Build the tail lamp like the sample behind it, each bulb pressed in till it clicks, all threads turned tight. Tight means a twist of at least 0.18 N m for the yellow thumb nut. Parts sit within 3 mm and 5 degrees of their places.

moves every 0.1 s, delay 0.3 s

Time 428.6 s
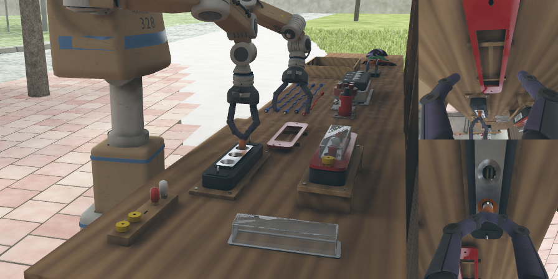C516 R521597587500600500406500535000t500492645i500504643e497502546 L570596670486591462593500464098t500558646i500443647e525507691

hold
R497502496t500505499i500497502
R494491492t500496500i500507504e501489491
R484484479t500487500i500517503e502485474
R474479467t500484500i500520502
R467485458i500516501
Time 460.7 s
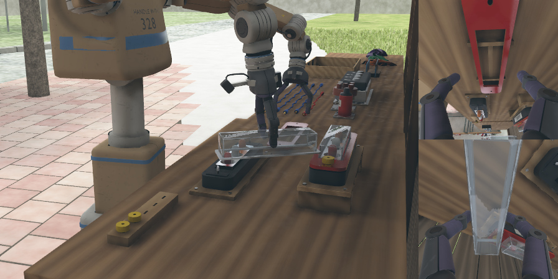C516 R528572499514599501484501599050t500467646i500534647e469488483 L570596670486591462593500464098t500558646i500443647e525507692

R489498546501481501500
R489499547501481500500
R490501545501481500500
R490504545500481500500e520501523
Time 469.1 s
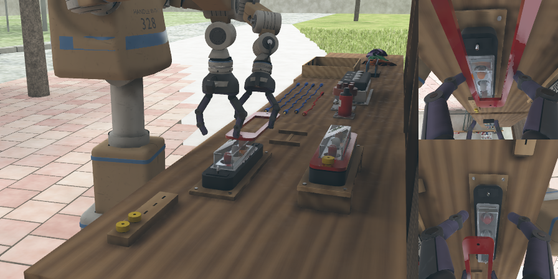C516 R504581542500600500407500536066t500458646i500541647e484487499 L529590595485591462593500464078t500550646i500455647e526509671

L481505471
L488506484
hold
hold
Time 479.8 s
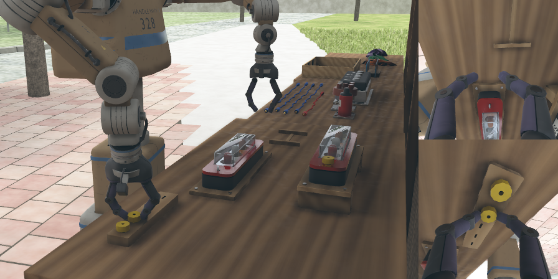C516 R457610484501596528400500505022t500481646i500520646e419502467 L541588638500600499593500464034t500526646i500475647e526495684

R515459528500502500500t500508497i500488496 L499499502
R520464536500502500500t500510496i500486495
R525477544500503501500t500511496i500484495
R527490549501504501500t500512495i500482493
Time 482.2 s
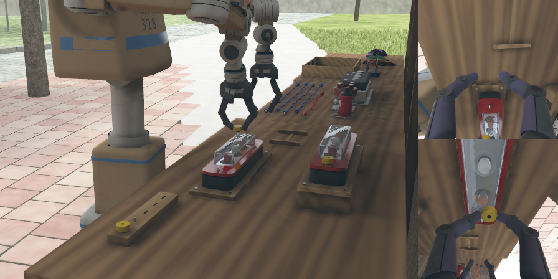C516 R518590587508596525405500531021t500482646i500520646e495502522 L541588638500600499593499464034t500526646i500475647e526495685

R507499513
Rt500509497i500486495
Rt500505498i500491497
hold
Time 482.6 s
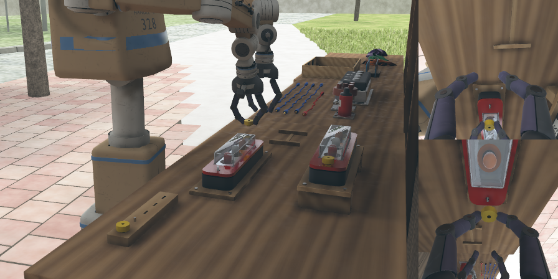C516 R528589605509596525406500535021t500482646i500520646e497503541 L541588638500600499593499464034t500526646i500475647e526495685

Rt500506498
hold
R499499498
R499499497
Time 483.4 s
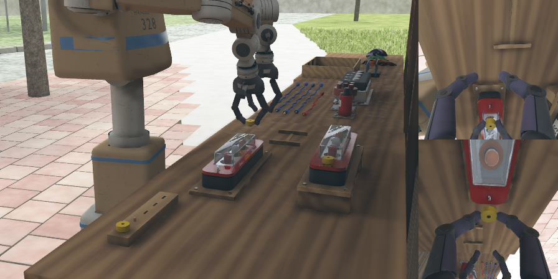C516 R528590604510596525407500536022t500481646i500520646e497503542 L541588638500600499593499464034t500526646i500475647e526495685

R498516500
R498518500
R498514500
R498511499
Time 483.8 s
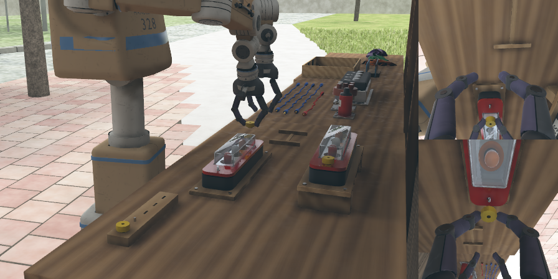C516 R528592604510596525407500536022t500481646i500520646e497504542 L541588638500600499593499464034t500526646i500475647e526495685

R498509499
R498507499
R498506500
hold
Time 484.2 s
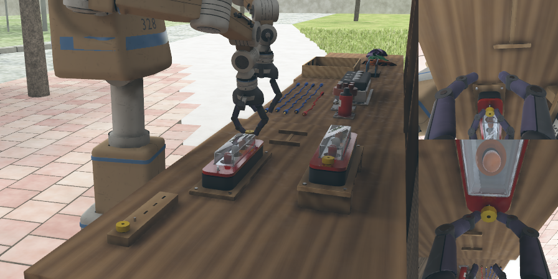C516 R528599604510596525407500536022t500481646i500520646e497509543 L541588638500600499593499464034t500526646i500475647e526495685

hold
Rt500508497i500490497
Rt500510497i500488496
Rt500508498i500490497
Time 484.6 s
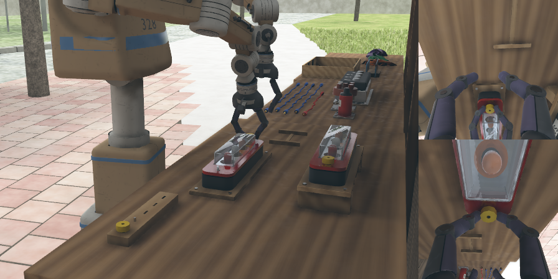C516 R528601605510596525407500536023t500480646i500520646e496510544 L541588638500600499593499464034t500526646i500475647e526495685

Rt500503499i500497499
R498498499t500499500i500501500
Rt500497500i500503500
R499497499t500495500i500505500
R499487499t500491499i500508500
R497476497t500494500i500505501
R491472486500498500500t500497500
R484474473499495500500
R478483461498492500500t500501500e499483461
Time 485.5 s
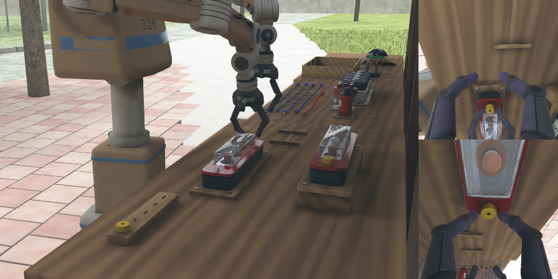C516 R528599604510596525407500536033t500475646i500525646e497509543 L541588638500600499593499464034t500526646i500475647e526495685

R473492453497490500500 L498498497501499500500
R470498450497490501500 L494499489501495500500
R470499451497490501500 L490500478500489500500e502499479
R470500450496489500500 L487501470500484500500e501499471
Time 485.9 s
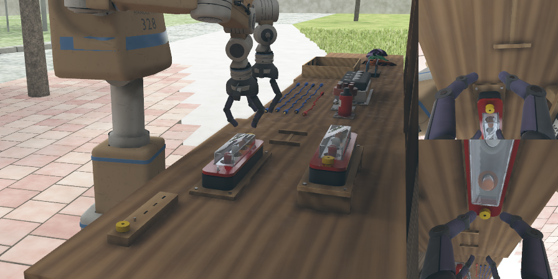C516 R521589592509597524404502528039t500472646i500528647e497502531 L541588638500600499593500464034t500526646i500475647e526495684

R470499450496489500500 L486501465500481500500e500501466
R471500451497490501500 L484502463500480500500
R471499451497490501500 L485501463500480499500e496504464
R471499451497490500500 L485502464500480499500e495503463
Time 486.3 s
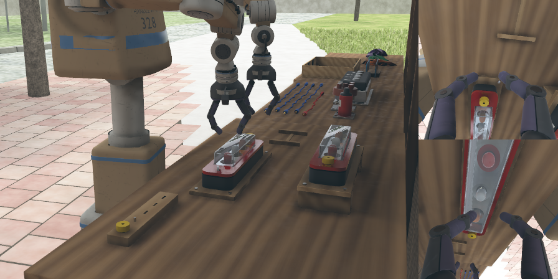C516 R509589572506598521401503513038t500472646i500528647e492499513 L537589629500600500598500481034t500526646i500475647e527494677

R471498452496490500500 L485502465500481500500e492503464
R472499453496490500500 L486501469499483500500
R471499452496490500500 L489501476499486500500
R472499453497490500500 L494499487
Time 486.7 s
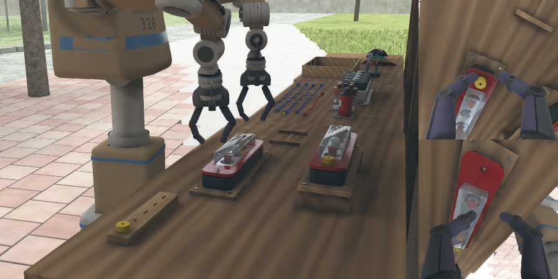C516 R498589551504598518400504499038t500472646i500528647e482497495 L531590613501600500600499510034t500526646i500475647e525496662

R472499453496490500500 L497499497500497500500
R472499454496490500500e457497476
R472498454496490500500e452497477
R472498453497490500500e448500481
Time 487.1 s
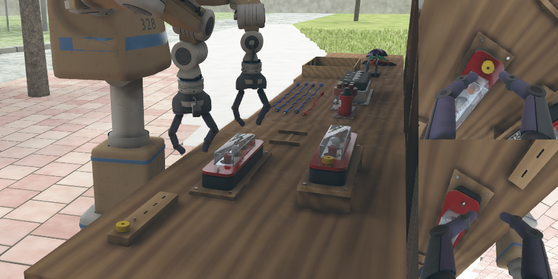C516 R486589530502599513401504484038t500472646i500527647e466496480 L528590604500600500597500525034t500526646i500475647e523498653

R472499454497490500500e448502486
R472499453496490500500
R472499453496490500500
R472500454496490500500
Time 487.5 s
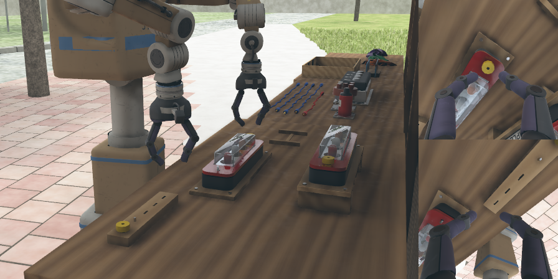C516 R474589510501600509405503470038t500472646i500527647e445495470 L528590604500600500597500526034t500526646i500475647e523498653

R472502453496490500500
R473509455496490500500
R475515459496491500500
R480517468496493500500
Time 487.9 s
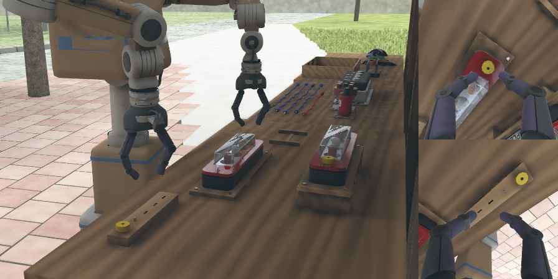C516 R462590490500600505410502457038t500472646i500528647e422498467 L528590604500600500597500526034t500526646i500475647e523498653

R487515478497495499500
R494508490
R498501498499499500500
hold
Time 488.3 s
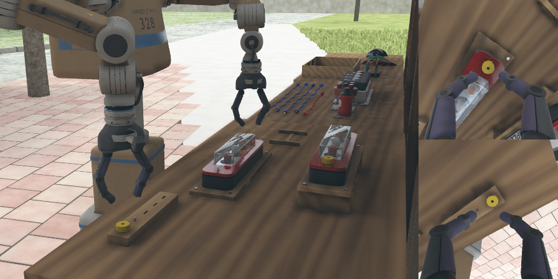C516 R453596474499600501415500447038t500472646i500527647e408500469 L528590604500600500597500526034t500526646i500475647e523498653

hold
hold
hold
R500498503
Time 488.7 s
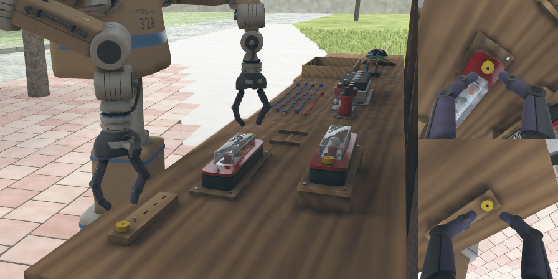C516 R453598472500600500416500446038t500472646i500527647e407501469 L528590604500600500597500526034t500526646i500475647e523498653

R500498504
hold
hold
R499500501
R499507501
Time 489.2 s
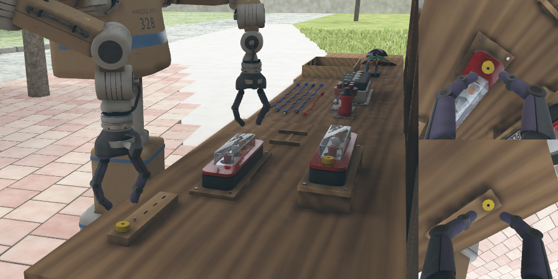C516 R453598473500600500416500446038t500472646i500527647e407501469 L528590604500600500597500526034t500526646i500475647e523498653

R499514501
R499519500 L499499501
R499522501
R499519501
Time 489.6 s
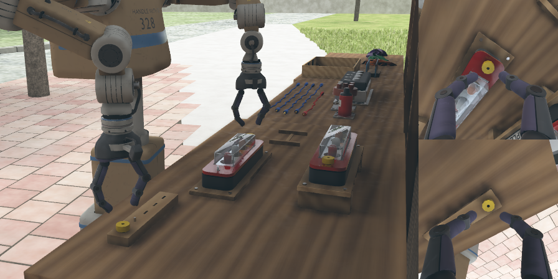C516 R453599473500600500416500446038t500472646i500527647e408501469 L528590604500600500597500526034t500526646i500475647e523498653

R499514501500500499500
R499507502
R499501502
hold
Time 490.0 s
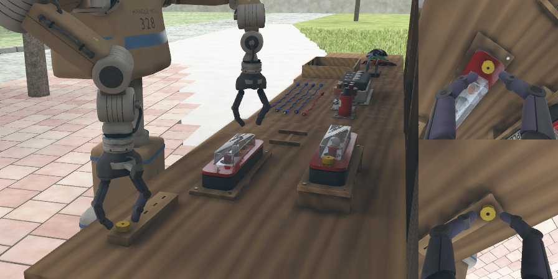C516 R453609473499600500416499446038t500472646i500527647e413501468 L528590604500600500597500526034t500526646i500475647e523498653

Rt500506500i500493500
Rt500512500i500487500
Rt500512500i500487500
Rt500503499i500495498
Rt500505497i500489495
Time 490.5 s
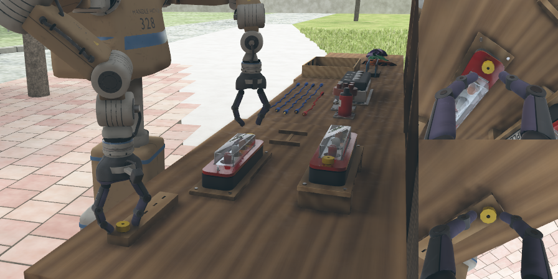C516 R453610473500600500416500446036t500474646i500526647e414501468 L528590604500600500597500526034t500526646i500475647e523498653

R499499501t500510495i500482492
Rt500513495i500481493
Rt500514495
Rt500511496i500485494
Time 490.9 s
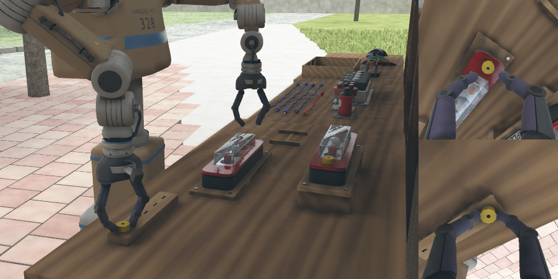C516 R453610473500600500416500446024t500479646i500520647e414501468 L528590604500600500597500526034t500526646i500475647e523498653

Rt500507498i500491497
Rt500505499i500492498
hold
Rt500506498
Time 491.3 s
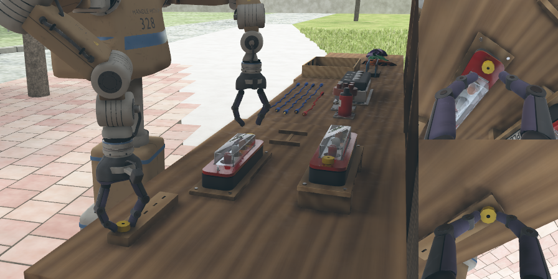C516 R453610473500600500416500446022t500480646i500519646e414501468 L528590604500600500597500526034t500526646i500475647e523498653

R499497502
R499489502
R501479503500499500500
R505468508500494500500
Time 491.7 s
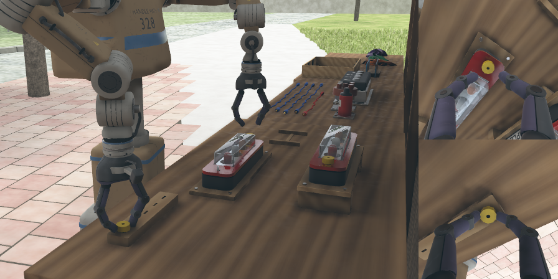C516 R453610473500600500416500446023t500480646i500520647e414501468 L528590604500600500597500526034t500526646i500475647e523498653

R509463514500489500500t500507498i500489497
R512466519500486500500t500508497i500487495
R513476521500485501500t500510497i500485495
R515484522500483501500t500511496i500484494
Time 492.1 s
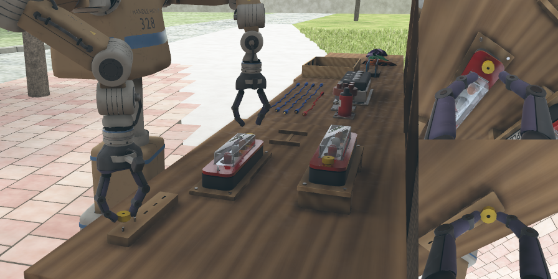C516 R453605474500600500417500444023t500480646i500520647e411500468 L528590604500600500597500526034t500526646i500475647e523498653

R516491523500482501500t500510497i500486495
R516494524500481500500t500505498i500492497
R516496525500481500500
R516496525500481500500
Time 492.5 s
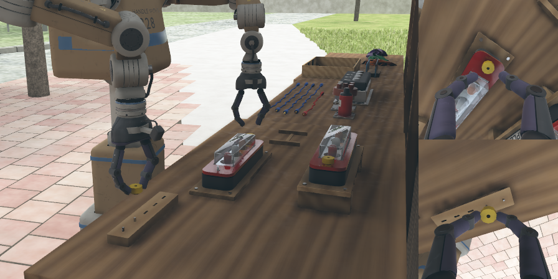C516 R460593482500600500432500427022t500481646i500519646e414499467 L528590604500600500597500526034t500526646i500475647e523498653

R517496526501481500500
R518496525501481500500
R517496525500481500500
R516496525500481499500
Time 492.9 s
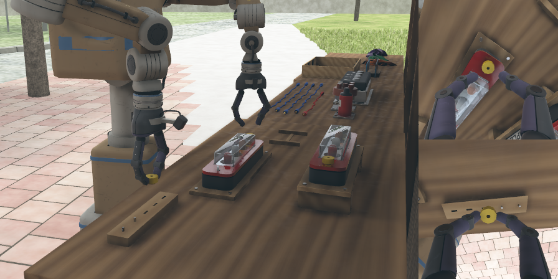C516 R467591491500600500455499411023t500480646i500520646e427498467 L528590604500600500597500526034t500526646i500475647e523498653

R516496525501482499500
R517496525501481500500e535495510
R517496524500481500500
R517495524500481500500
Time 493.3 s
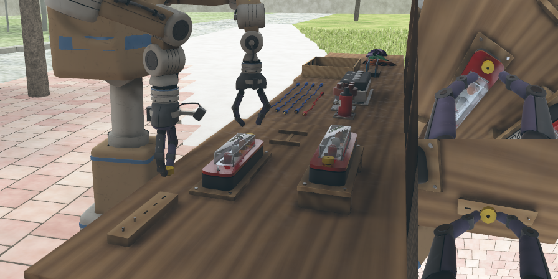C516 R474590501500600500481500402023t500480646i500520646e441498468 L528590604500600500597500526034t500526646i500475647e523498652

R517496525500481500500
R516496525500481499500
R517496525500481499500
R517496525500481500500
